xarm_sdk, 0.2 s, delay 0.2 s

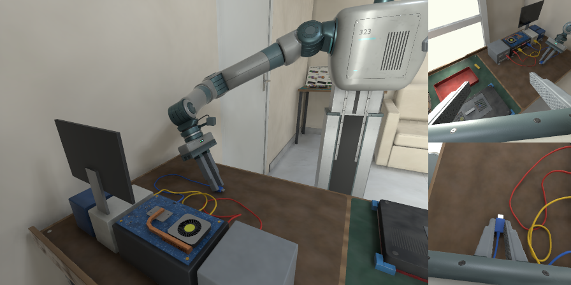R 565 -489 25, 10 45 -89, 97 -23 0, 19. L 552 29 406, 51 -58 -64, -68 -73 12, 128. Base. Camera 1118 -269 400, -87 -35 -36, -35 93 -5
right.set_servo_cartesian([565.2, -488.8, 24.6, 179.9, -27.4, 77.0])
right.set_gripper_position(124)
left.set_servo_cartesian([551.8, 29.3, 405.8, 169.3, -49.3, -34.8])
left.set_gripper_position(850)
base.move(0.0, 0.0, 0.0)

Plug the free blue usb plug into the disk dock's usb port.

right.set_servo_cartesian([572.9, -509.2, 70.1, 180.1, -27.4, 60.8])
right.set_gripper_position(0)
left.set_servo_cartesian([551.5, 29.5, 405.9, 169.3, -49.4, -34.8])
